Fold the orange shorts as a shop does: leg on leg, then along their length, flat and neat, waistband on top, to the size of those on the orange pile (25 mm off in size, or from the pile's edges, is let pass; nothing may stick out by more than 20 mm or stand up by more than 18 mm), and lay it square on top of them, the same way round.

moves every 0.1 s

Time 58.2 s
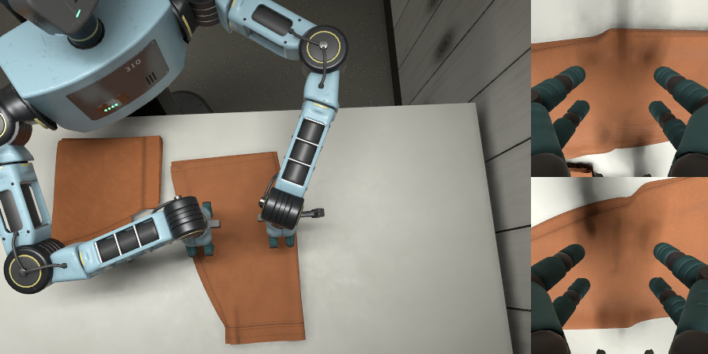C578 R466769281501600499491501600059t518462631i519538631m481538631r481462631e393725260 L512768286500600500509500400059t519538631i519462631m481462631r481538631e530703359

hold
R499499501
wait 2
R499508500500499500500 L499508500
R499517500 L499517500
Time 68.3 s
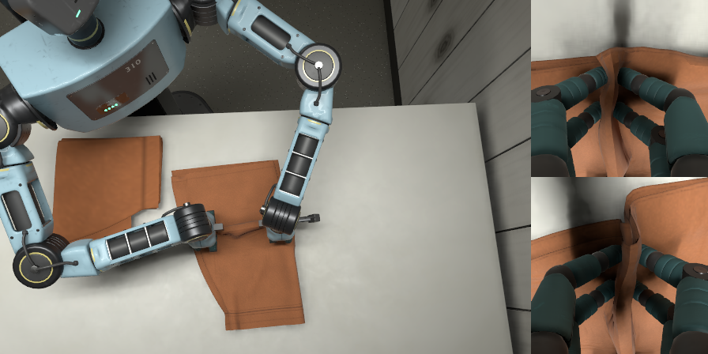C578 R466790281500600500489500599004t518497628i519518629m481513628r481492627e392734262 L512790285500600500510500401003t519504628i519485630m481480629r481499628e528713357

R499486501 L500486501
R499483501 L500483501
R499481501 L500480501
R499477502 L500477501
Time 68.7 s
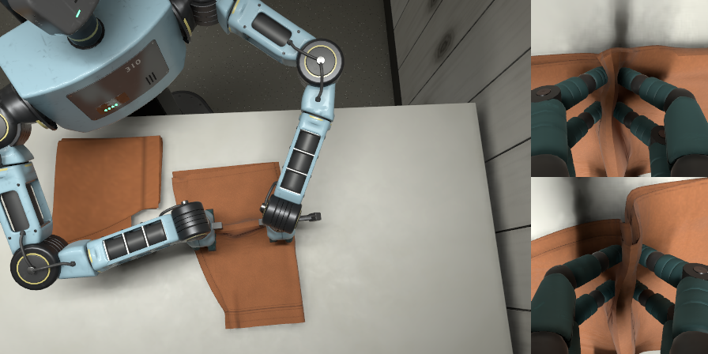C578 R466785281500600500490500599004t518497628i519518629m481513628r481492627e392732262 L512785285500600500510500401003t519504628i519485630m481480629r481499628e529711358

R499474502 L500474501
R499472501 L500472501
R499471501 L499471501
R499469501 L499469501
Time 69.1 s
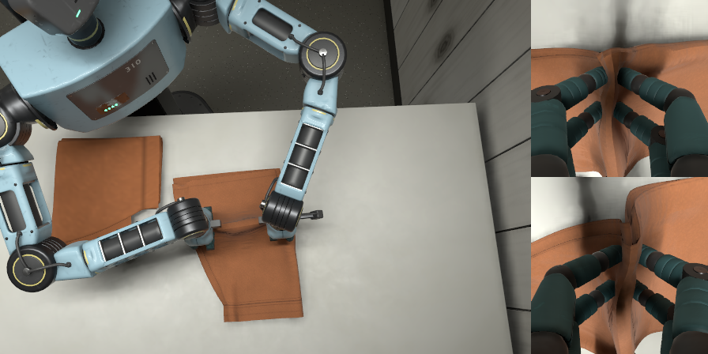C578 R466776281500600500490500599004t518497628i519518629m481513628r481492627e392729260 L512776285500600500510500401003t519504628i519485630m481480629r481499628e530707359

R499468501 L499468501
R499466501 L500466501
R499467501e504482496 L500466501
R499466501e504476495 L500466500
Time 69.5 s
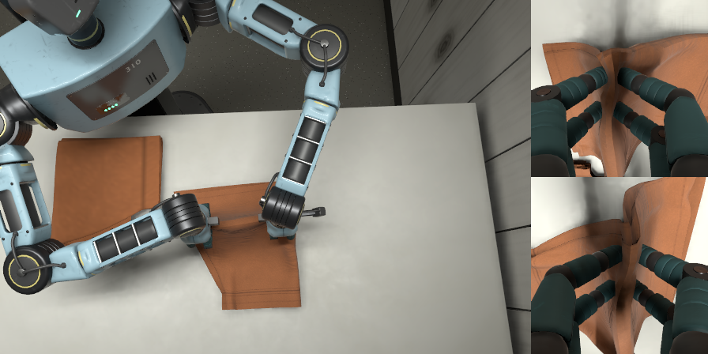C578 R466765281500600500489500599004t518497628i519518629m481513628r481492627e394724259 L512765286500600500510500401003t518504628i519485630m481480629r481499628e530703360

R499467500e502470494 L499467501
R499466500e502468495 L499466501
R499466501e500472496 L499466501
R499466501e502473498 L500466501
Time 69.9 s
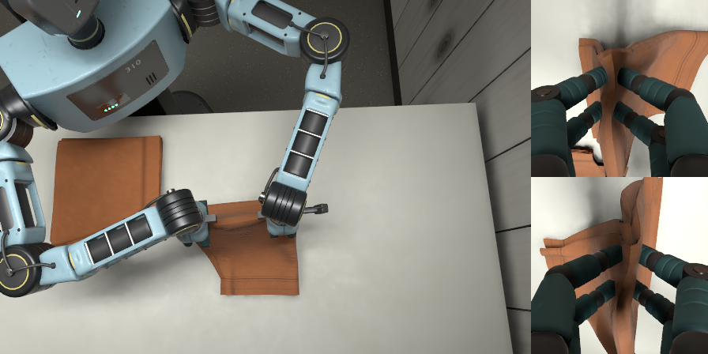C578 R466754281500600500490500599004t518497628i519518629m481513628r481492627e394714258 L512754285500600500510500401003t518504628i519485630m481480629r481499628e530698360

R499467501e501471498 L500466501
R499468501e500469500 L500468501
R499468501e498468500 L499469501
R499470501e499474501 L499470501
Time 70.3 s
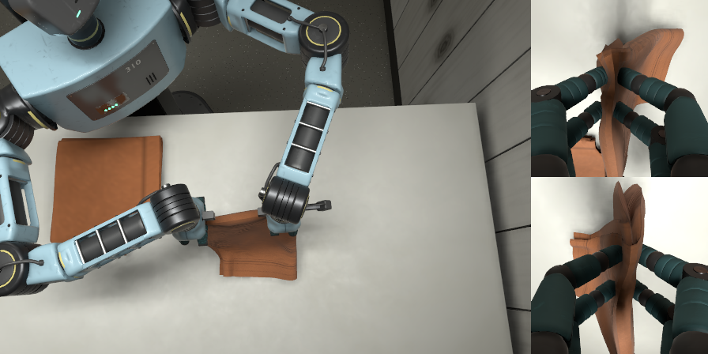C578 R466743281500600500490500599004t518497628i519518629m481513628r481492627e395704257 L512743285500600500510500401003t518504628i519485630m481480629r481499628e529694360

R499471501e500476502 L499471501
R499473501e500475503 L499473501
R499474500 L499474500
R499476501 L500476501
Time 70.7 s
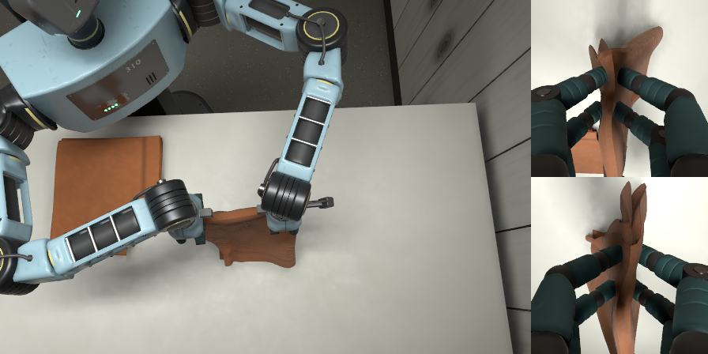C578 R466735281500600500490500599004t518497628i519518629m481513628r481492627e394696258 L512734285500600500510500401003t518504628i519485630m481480629r481499628e528690360

R499478501 L500478501
R499481501 L500481501
R499483501e500487503 L499483501
R498485501e498486503 L499485501
